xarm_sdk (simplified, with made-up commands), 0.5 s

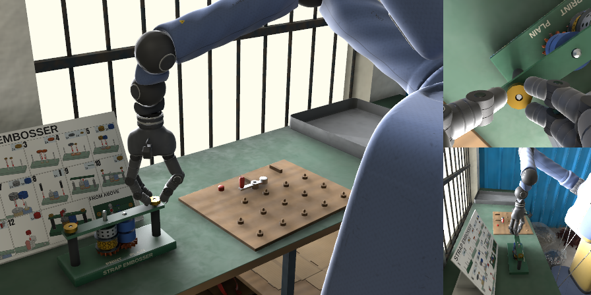R 691 117 957, -1 0 -100, 71 70 0, 18, tips 0 -22 176, 15 17 178, -15 20 178. Camera -291 751 1581, 70 -60 -40, -65 -76 0
arm.set_servo_cartesian([690.9, 116.7, 957.2, -179.8, -0.5, 134.8])
arm.set_gripper_position(102)
arm.move_thumb(0.0, -22.3, 175.8)
arm.move_index(15.2, 16.7, 177.8)
arm.move_middle(-15.2, 20.3, 177.9)

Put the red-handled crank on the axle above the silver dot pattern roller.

arm.set_servo_cartesian([703.2, 11.5, 969.1, -180.1, -0.5, 167.0])
arm.set_gripper_position(156)
arm.move_thumb(0.0, -25.9, 175.9)
arm.move_index(15.2, 23.9, 177.4)
arm.move_middle(-15.2, 24.3, 177.7)
